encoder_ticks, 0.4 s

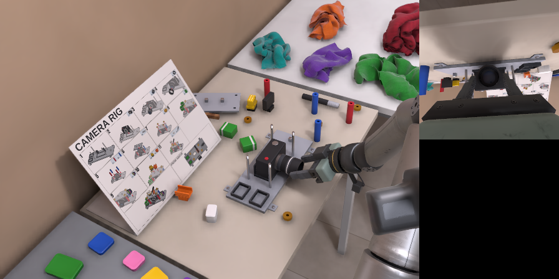R joints 91 44 25 115 81 36 -148, 378 -431 58, 82 1 -57, 0 100 0, 61. Torso joints 486. Base. Camera -17 444 1063, 46 -57 -68, -83 -55 -10
3080,2548,2332,3355,2970,2455,362,61,486,0,0,2048

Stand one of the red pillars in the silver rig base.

3089,2424,2314,3370,2888,2520,505,61,486,0,0,2048
